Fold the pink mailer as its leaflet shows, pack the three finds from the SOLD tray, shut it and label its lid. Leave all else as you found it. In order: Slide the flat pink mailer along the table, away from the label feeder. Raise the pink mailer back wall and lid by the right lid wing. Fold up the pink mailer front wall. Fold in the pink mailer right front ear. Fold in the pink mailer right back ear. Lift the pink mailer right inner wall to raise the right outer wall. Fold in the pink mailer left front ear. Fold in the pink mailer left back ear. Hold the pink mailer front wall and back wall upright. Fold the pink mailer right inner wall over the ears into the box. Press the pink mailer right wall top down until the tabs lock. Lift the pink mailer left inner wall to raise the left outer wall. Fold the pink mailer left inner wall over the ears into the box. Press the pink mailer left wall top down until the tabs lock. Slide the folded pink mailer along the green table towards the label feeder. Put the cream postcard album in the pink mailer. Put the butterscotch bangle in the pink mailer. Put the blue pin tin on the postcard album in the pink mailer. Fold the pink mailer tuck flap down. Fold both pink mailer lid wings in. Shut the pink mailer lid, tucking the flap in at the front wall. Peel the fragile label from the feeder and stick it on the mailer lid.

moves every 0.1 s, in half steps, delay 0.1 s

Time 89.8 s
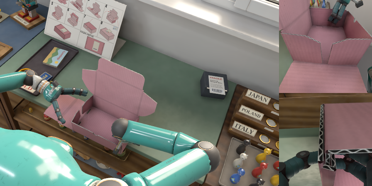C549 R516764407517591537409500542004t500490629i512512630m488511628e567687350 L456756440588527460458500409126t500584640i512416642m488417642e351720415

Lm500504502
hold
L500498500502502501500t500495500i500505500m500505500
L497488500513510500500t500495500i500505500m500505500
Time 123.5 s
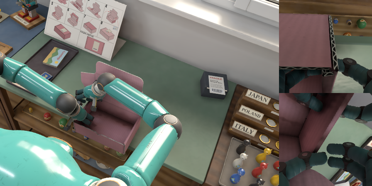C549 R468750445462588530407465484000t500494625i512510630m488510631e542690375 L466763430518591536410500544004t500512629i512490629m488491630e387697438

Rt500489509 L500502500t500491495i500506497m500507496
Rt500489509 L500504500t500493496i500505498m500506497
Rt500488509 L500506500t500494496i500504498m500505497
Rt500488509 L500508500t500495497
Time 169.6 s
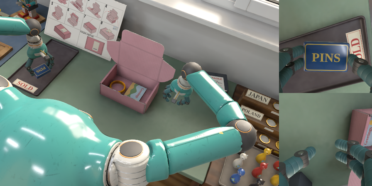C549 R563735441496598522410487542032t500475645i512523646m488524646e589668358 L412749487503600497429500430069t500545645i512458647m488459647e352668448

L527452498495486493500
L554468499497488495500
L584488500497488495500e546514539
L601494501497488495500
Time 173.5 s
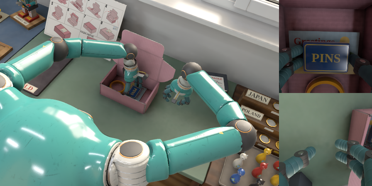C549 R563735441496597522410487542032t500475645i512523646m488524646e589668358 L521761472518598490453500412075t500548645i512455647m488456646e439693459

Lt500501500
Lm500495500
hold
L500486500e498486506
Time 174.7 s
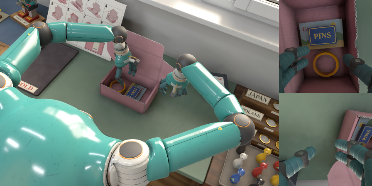C549 R554723447499596526401496514032t500475645i512523646m488524646e586664366 L507738474526596492436511424049t500534646i512470647m488467647e416682468

R443418539512440479500 L440488518517562475500t500489500i500505500m500511500e405502504
R442416541510442477500 L440492521518564474500t500495500i500505500m500505500e408510496
R441416543510442477500 L443494524518564471500i500501500e417514493
R443426552512440479500 L446500529517560472500t500495499i500506499m500504499
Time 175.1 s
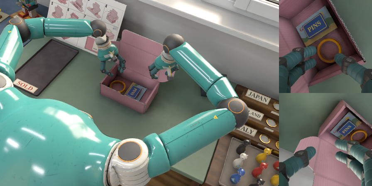C549 R542704456502594534406513470032t500475645i512523646m488524646e580656376 L495735479540591490414534462028t500523646i512478647m488478647e396683468

R451442568511440480500e458476553 L450510534516556477500t500498500i500502500m500502500
R454448581512440479500e450476557 L455510538517554478500t500494498i500504499m500505499
R453452585512440479500 L455514538516552477500t500501500i500499500m500501500
R457460583511444480500 L453514540516552477500
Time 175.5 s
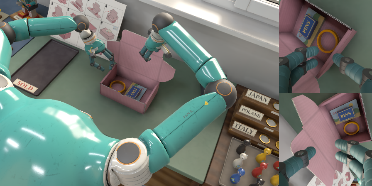C549 R532693469500591541427528438032t500475645i512523646m488524646e573653385 L486736485550585483414550499022t500520645i512481646m488480646e388686466

R466474578510456485500 L455514538515552478500
R477488571509472489500 L466508530514540483500
R486500566505484494500 L484506513507520491500
R493506548502492497500
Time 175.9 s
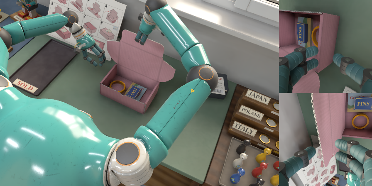C549 R524686489497589546456540419032t500475645i512523646m488524646e558652399 L476739493555579472430562535024t500521645i512480646m488481646e384692464

R495504522
hold
hold
hold
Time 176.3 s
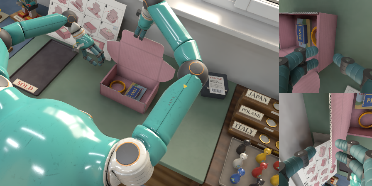C549 R524687493496589546459541419032t500475645i512523646m488524646e556653400 L476739493555578472430562535024t500521645i512480646m488481646e384692464

hold
R503528502 L527528488
R503554502t500503500i500497500m500496500 L552554480
R504554501t500504500i500496500 L545556482
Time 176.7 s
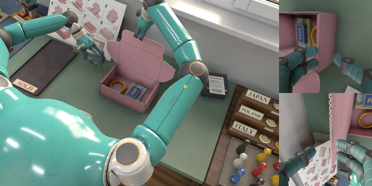C549 R524691493496589546459541419031t500475645i512523646m488524646e557656400 L480743491555578472430562535024t500521645i512480646m488481646e388696464

R503532500m500496500 L522538492
R498520499t500504500i500496500m500496500e504502498 L507526495
R498514499t500504500i500496500m500496500 L500520497
R500508500t500504500i500496500m500496500 L498522499
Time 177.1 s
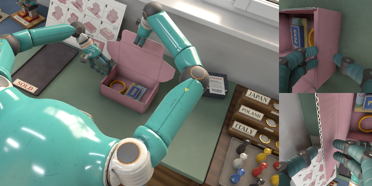C549 R524698493496589546458541419023t500479645i512520646m488520646e558658400 L485750490556578472430562535024t500521645i512480646m488480646e391698464

Rt500504500i500496500m500496500 L500528497m500501501
Rt500504500i500496500m500496500 Li500503501
R500500503t500504500i500496500m500496500 L502526497m500504501
Rt500504500i500496500m500496500 Li500505500
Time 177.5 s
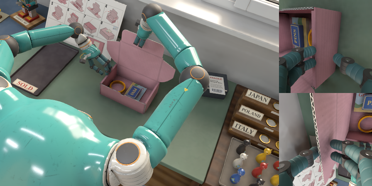C549 R524699493496589546459541419014t500484645i512515646m488515646e558658400 L484750490557577472431564535028t500521645i512476646m488477646e390699463

Rt500504500i500496500m500496500 Li500506500m500506500
Rt500504500i500496500m500496500 Li500507500
Rt500504500i500496500m500495500 Li500507500m500507500
Rt500499500i500501500m500495500 Li500508500m500507500
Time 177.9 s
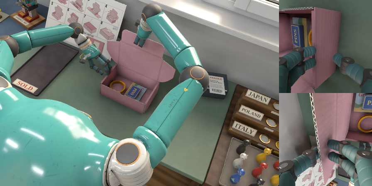C549 R524699493496589546459541419005t500489645i512511647m488510646e558658400 L484750490558577472432564535027t500521645i512477647m488477647e390700463

Ri500501500m500495500 Lm500507500
Rt500504499i500496499m500498499 Li500508499m500508499
Rt500513494i500490496m500493496 Li500508499
Rt500521490i500485493m500488493 Li500509499
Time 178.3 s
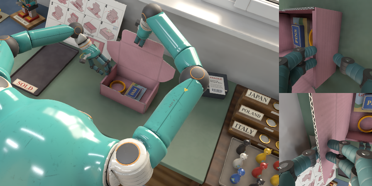C549 R524699493496589546459541419003t500489645i512510646m488507647e558658400 L484750490558577472432564535026t500521645i512478647m488478647e390700463

Rt500521489i500484493m500486493 Lm500508499
R503498505t500519490 Li500509499
Li500509499m500508499
Ri500484493 Li500509499m500508499
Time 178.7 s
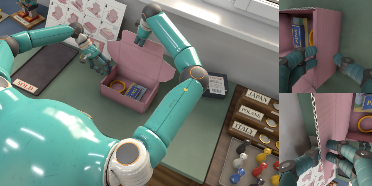C549 R524699493496589546458541419000t500492645i512509646m488507646e558658400 L485750490558577472432564535025t500521645i512479647m488479647e390700463

hold
Li500509499m500508499
hold
R501500496511500493500 Li500510499m500508499
R495502483531500484500 Li500510498
R491506475546500478500 L500528497501500508500
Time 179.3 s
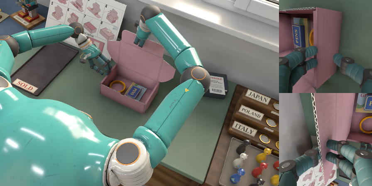C549 R524699492500586551460547421000t500491645i512509646m488507646e559658399 L485750490558577472432564535025t500521645i512479647m488479647e390700463

R495508481551500477500
R501512493553500475500 Lm500509498
R506518502551500474500
R508522506550500476500
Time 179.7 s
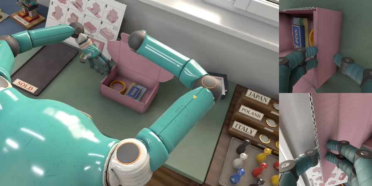C549 R522700489514557581474581448001t500490645i512510646m488507646e569662392 L485750490557577472432564535025t500521645i512479647m488480647e391699463

R508526506546500478500
R506532505543500478500
R506540505543502478500
R506548505543502478500
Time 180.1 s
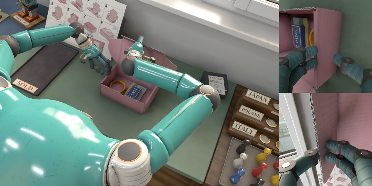C549 R522705490521525594488597477000t500490645i512509646m488506645e569675392 L485750490557577472432564535024t500521645i512480647m488480647e391699463

R508552506540500481500 Li500510497
R508556506535500482500
R506560505528502484500
R506560505523502487500
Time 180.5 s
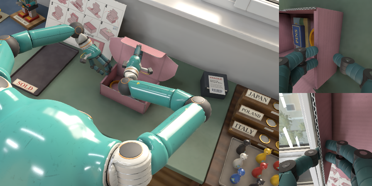C549 R522712490522499598500600501000t500491645i512507646m488506645e568687393 L485750490557577472432564535024t500521645i512480646m488480646e391699463

R506556505516502492500
R506550505512502494500
R505534504
R504516501497502500500i500488494m500485492
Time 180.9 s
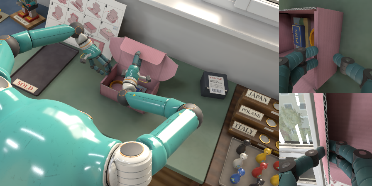C549 R523721491521485597506599514000t500493644i512506646m488508646e563698393 L485750490557577472432564535024t500521645i512480646m488480646e391699463

R502492497485502506500e510474500 Lm500507499
R500472490476502511500e520452498 Li500509498
R495460481469502514500
R491460473466500514500
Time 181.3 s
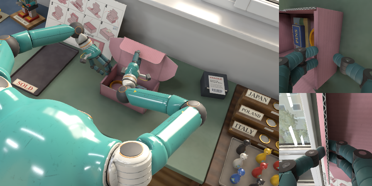C549 R521716488522498597500600502000t500493644i512507646m488507646e566693393 L485750490557577472432564535024t500521645i512480646m488480646e391699463

R486462466465500516500
R486466466468502515500
R493482479481502508500
R501496496t500517492i500486493m500485493
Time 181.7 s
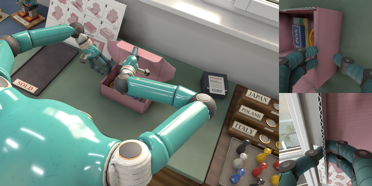C549 R518708481521522595490597480000t500492644i512507646m488507646e570681391 L485750490557577472432564535024t500521645i512480646m488480646e391699463

R503502502499500502500
hold
Li500510498
Rt500512494i500490495m500490495
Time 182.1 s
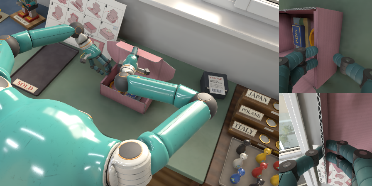C549 R518708481521523595489597478000t500492645i512508646m488507646e570680391 L485750490557577472432564535024t500521645i512480647m488480647e391699463

Rt500504499i500497499m500497499
R503504502t500499500i500501500m500501500
Rt500498500i500502500m500502500
Rt500497500i500503500m500503500
Rt500496500i500505500m500504500
Rt500488500i500511500m500511500
